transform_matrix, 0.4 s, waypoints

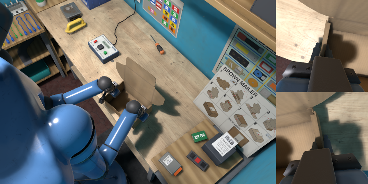R 461 -160 22, 31 -5 -95, -4 -100 4, 15. L 470 74 27, 33 9 -94, -4 -99 -11, 17. Base. Camera 56 -467 1188, 38 33 -87, 66 -75 0
right matrix: 0.950 -0.043 0.308 0.461 -0.028 -0.998 -0.054 -0.160 0.310 0.043 -0.950 0.022; gripper: 0.015
left matrix: 0.943 -0.039 0.329 0.470 -0.072 -0.994 0.088 0.074 0.324 -0.107 -0.940 0.027; gripper: 0.017
base: 0.000 0.000 0.000

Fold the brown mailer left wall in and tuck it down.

right matrix: 0.949 -0.035 0.312 0.462 -0.003 -0.995 -0.102 -0.163 0.314 0.096 -0.945 0.016; gripper: 0.030
left matrix: 0.943 -0.038 0.331 0.469 -0.083 -0.989 0.123 0.076 0.322 -0.144 -0.936 0.015; gripper: 0.012
